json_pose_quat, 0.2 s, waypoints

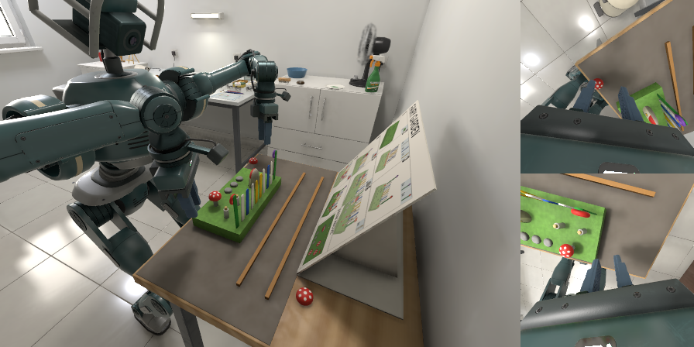R 381 -164 108, 4 13 -99, 45 -89 -10, 24. L 355 238 91, 5 -11 -99, 72 -69 11, 43. Base. Camera 671 -448 432, -37 76 -54, 90 44 0
{"right": {"position": [0.381, -0.164, 0.108], "rotation": [0.060, -0.970, -0.231, -0.036], "gripper": 0.024}, "left": {"position": [0.355, 0.238, 0.091], "rotation": [0.062, 0.918, 0.392, 0.000], "gripper": 0.043}, "base": [0.000, 0.000, 0.000]}

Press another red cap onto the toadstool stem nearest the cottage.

{"right": {"position": [0.391, -0.217, 0.119], "rotation": [0.093, -0.984, -0.142, -0.050]}, "left": {"position": [0.341, 0.230, 0.077], "rotation": [0.034, 0.843, 0.537, -0.005]}}
